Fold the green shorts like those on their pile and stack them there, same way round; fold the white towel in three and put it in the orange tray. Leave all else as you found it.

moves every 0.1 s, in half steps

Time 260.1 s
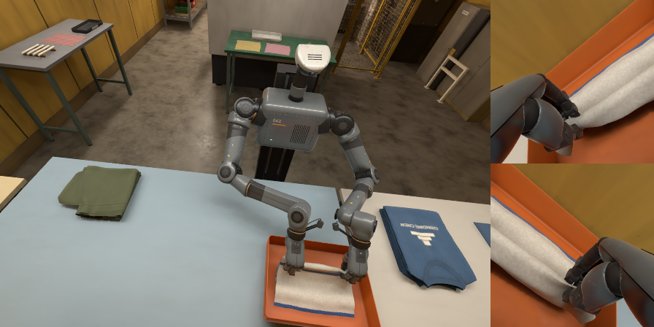C548 R563719318500600499490499401003t516538623i524556625m506559625r487549622e499688403 L613719313500600498510502599004t517463623i525442624m506442624r487447621e661694414

R496464481 L498464482i498522490
R497466479503500499500 L499466480503500499500
R497470479 L497468479
R497474479 L497474479
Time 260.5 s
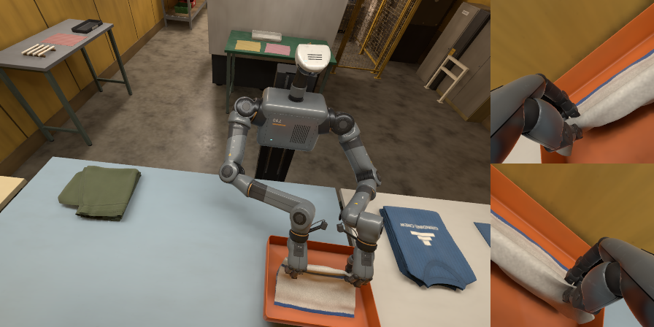C548 R563712313500600500490500401003t516538623i524556625m506559625r487549622e501684399 L612712308500600500510500599004t517463623i525442624m506442624r487447621e659690407

R498482484 L497482483502500501500t506462479
R498488489 L498488489
R499494494
Re499492494 L500498500
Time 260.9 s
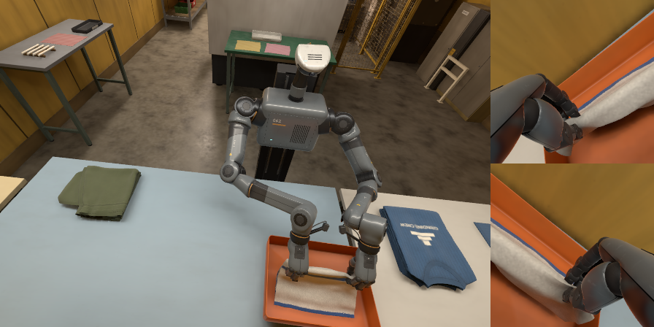C548 R563710311500600500490500401003t516538623i524556625m506559625r487549622e502682398 L612710306500600501510499599004t516463623i525442624m506442624r487447621e658689405

hold
hold
hold
R499494497 L499494497
R499488494 L500488493
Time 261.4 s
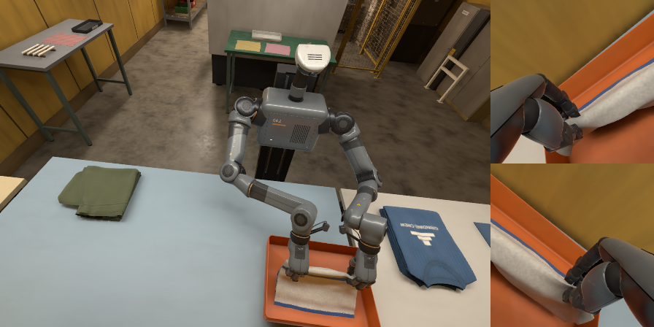C548 R563709311500600500490500401003t516538623i524556625m506559625r487549622e502681397 L612709306500600500510500599004t516463623i525442624m506442624r487447621e658689404

R498482492 L499482490
R499478487 L499478487
R500472483 L497472483
R498468482 L496468481498502499500
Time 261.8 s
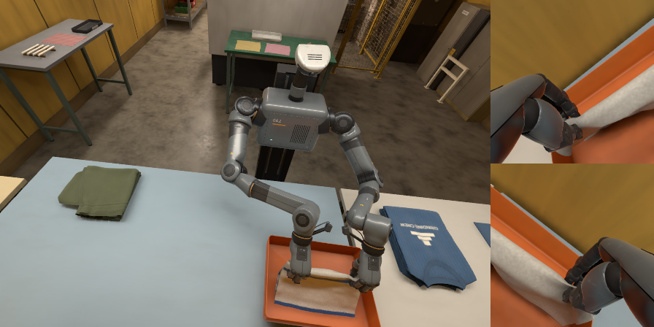C548 R562704308500600500490500401003t516538623i524556625m506559625r487549622e503678396 L611704302500600500510500599004t516463623i524442624m506442624r487447621e656686401

R498466482 L497468479
R497468479500502500500 L497468479
R497468479 L497468479
R497468479 L497468479
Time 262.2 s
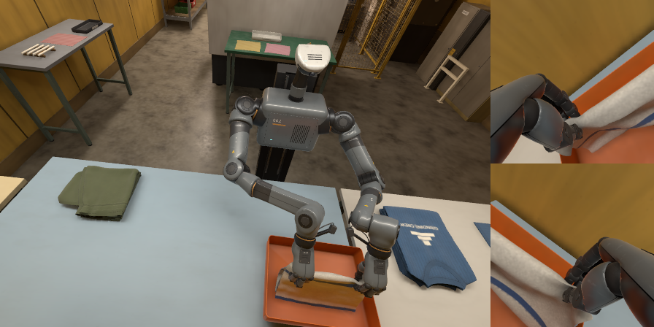C548 R562697303500600500489500401003t516538623i524556625m506559625r487549622e506673393 L611697298500600500511500599004t516463623i524442624m506442624r487447621e654682396

R497468479 L497468479
R498470477 L497468479
R497474479 L496472481
R497476483 L498478482
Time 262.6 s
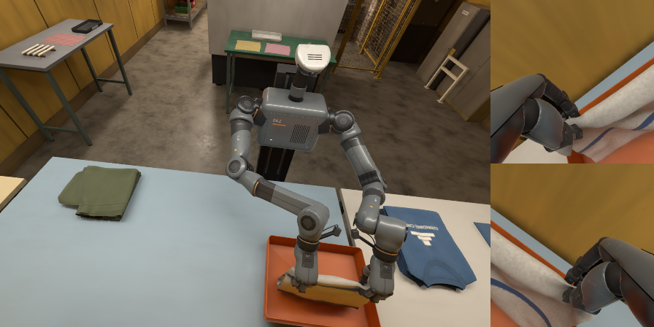C548 R561691298500600500489500401003t516538623i524556625m506559625r487549622e509668390 L610691293500600500511500599004t516463623i524442624m506442624r487447621e651678392

R497482486 L499482487
R498488492 L498486492
R499492497
hold
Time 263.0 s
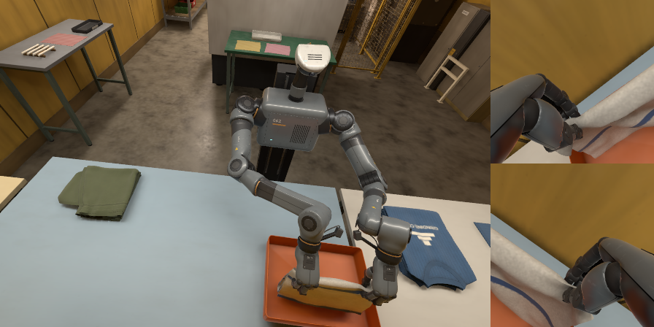C548 R561688296500600500489500401003t516538623i524556625m506559625r487549622e510665389 L610689291500600500511500599004t516463623i525442624m506442624r487447621e650676390

hold
R500500500
hold
hold
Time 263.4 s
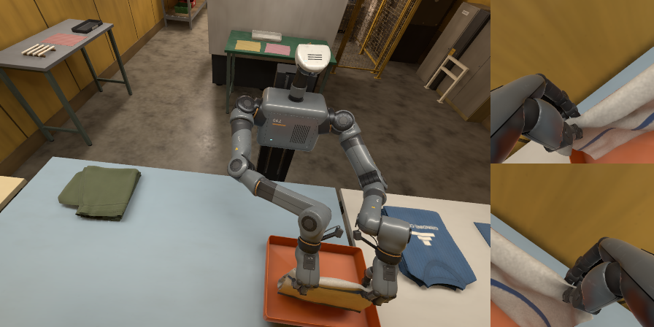C548 R561689296500600500489500401003t515538623i524556625m506559625r487549622e510665389 L610689291500600500511500599004t516463623i524442624m506442624r487447621e650676390

hold
hold
hold
hold
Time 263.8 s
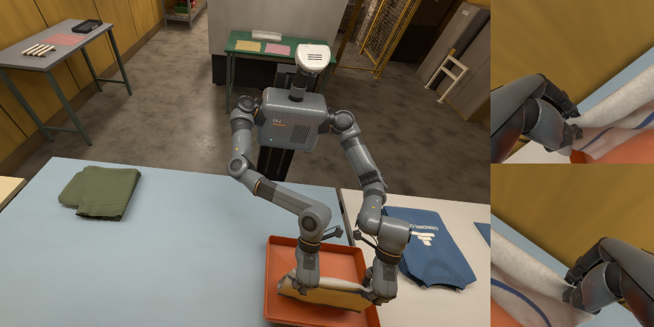C548 R561689296500600500489500401003t515538623i524556625m506559625r487549622e510665389 L610689291500600500511500599004t516463623i524442624m506442624r487447621e650676390

hold
hold
R499500494 L499500494
R499500487 L499500487
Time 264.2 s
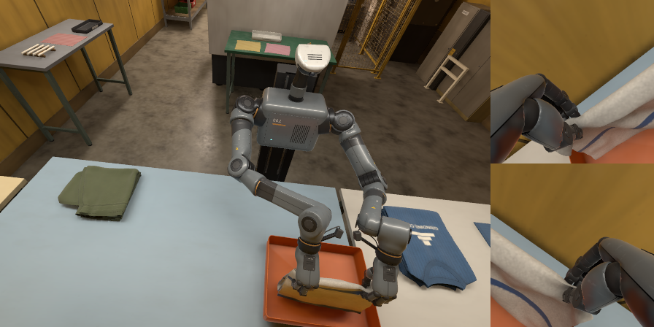C548 R561689295500600500489500401003t515538623i524556625m506559625r487549621e510665389 L610689290500600500511500599004t516463623i525442624m506442624r487447621e649676389

R501500481502498501500 L499500480
R498504477 L500502476
R496508473 L499508473500498500500
R498514474 L498512474
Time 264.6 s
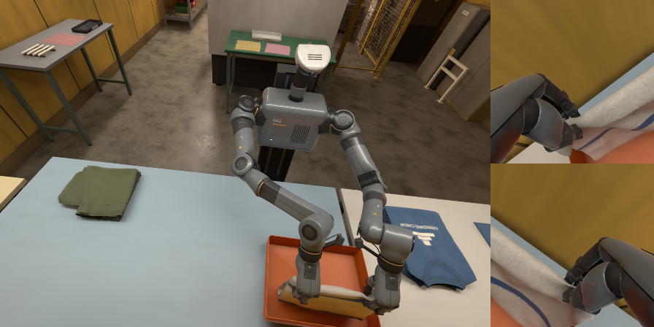C548 R561690290500600501490501401003t515538623i524556625m506559625r487549621e514662388 L610690285500600500510500600004t516463623i524442624m506442624r487447621e646673387

R498520484 L498522484500500500500
R499526497 L499526497i498522490
R501528510e484518506 L502530511
R502528518 L502528518
